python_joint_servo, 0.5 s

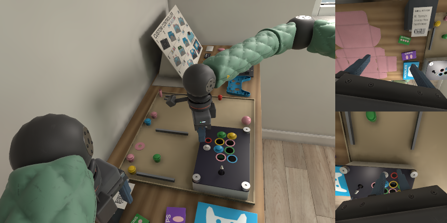R joints 86 29 -84 103 -92 95 40, 748 -4 897, 0 0 -100, 56 -83 0, 32. L joints 106 62 -93 105 100 -98 43, 742 394 1043, 0 0 -100, 0 -100 0, 110. Torso joints 550. Base. Camera 514 461 1447, 46 -61 -65, -84 -52 -11
right.servo_j([1.509, 0.505, -1.468, 1.792, -1.614, 1.654, 0.692])
right.gripper.move(0.032)
left.servo_j([1.855, 1.081, -1.631, 1.827, 1.743, -1.716, 0.755])
left.gripper.move(0.110)
torso.move(0.550)
base.move(0.000, 0.000, 0.000)

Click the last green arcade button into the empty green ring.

right.servo_j([1.511, 0.327, -1.480, 1.505, -1.641, 1.628, 0.510])
left.servo_j([1.859, 1.080, -1.631, 1.827, 1.745, -1.719, 0.756])
torso.move(0.548)
